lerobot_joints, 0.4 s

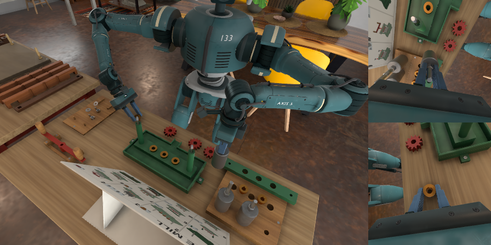R joints 79 89 -111 126 -73 40 -63, 308 -246 825, 10 61 -78, 99 -17 0, 29. L joints 96 45 -90 109 96 -93 -28, 431 169 968, 1 0 -100, -100 5 -1, 16. Torso joints 358. Base. Camera 846 181 1475, -66 -24 -72, -38 92 5
{"right_j1.pos": 79.4, "right_j2.pos": 88.9, "right_j3.pos": -111.1, "right_j4.pos": 126.1, "right_j5.pos": -72.7, "right_j6.pos": 39.7, "right_j7.pos": -62.7, "right_grip.pos": 27, "left_j1.pos": 96.4, "left_j2.pos": 44.6, "left_j3.pos": -89.7, "left_j4.pos": 109.3, "left_j5.pos": 95.5, "left_j6.pos": -92.5, "left_j7.pos": -27.9, "left_grip.pos": 14, "t1.pos": 357.8, "forward.pos": 0.0, "left.pos": 0.0, "turn_left.pos": 0.0}

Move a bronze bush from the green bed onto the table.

{"right_j1.pos": 79.2, "right_j2.pos": 88.9, "right_j3.pos": -111.0, "right_j4.pos": 126.1, "right_j5.pos": -72.7, "right_j6.pos": 39.6, "right_j7.pos": -62.7, "right_grip.pos": 1, "left_j1.pos": 96.7, "left_j2.pos": 44.6, "left_j3.pos": -89.5, "left_j4.pos": 109.4, "left_j5.pos": 95.9, "left_j6.pos": -92.9, "left_j7.pos": -27.8, "left_grip.pos": 0, "t1.pos": 358.0, "forward.pos": -0.1, "left.pos": -0.2, "turn_left.pos": 0.0}
